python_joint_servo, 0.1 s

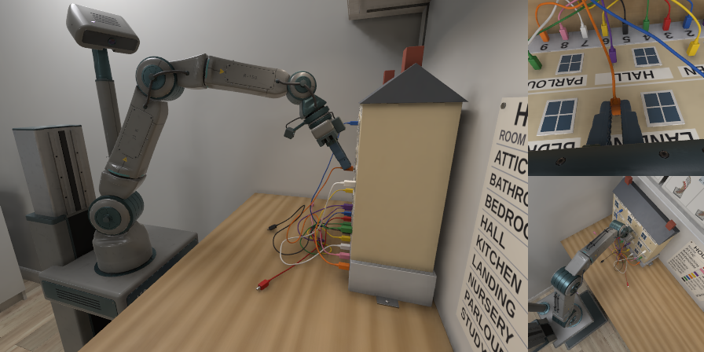R joints -24 20 -7 81 -9 48 23, 664 172 1116, 54 1 -84, -1 100 1, 11. Torso joints 435. Base. Camera 680 -521 1268, -31 91 -26, 95 32 -2
arm.servo_j([-0.423, 0.343, -0.117, 1.415, -0.165, 0.846, 0.396])
arm.gripper.move(0.011)
torso.move(0.435)
base.move(0.000, 0.000, 0.000)

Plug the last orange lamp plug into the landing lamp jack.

arm.servo_j([-0.409, 0.379, -0.115, 1.368, -0.156, 0.851, 0.382])
arm.gripper.move(0.000)
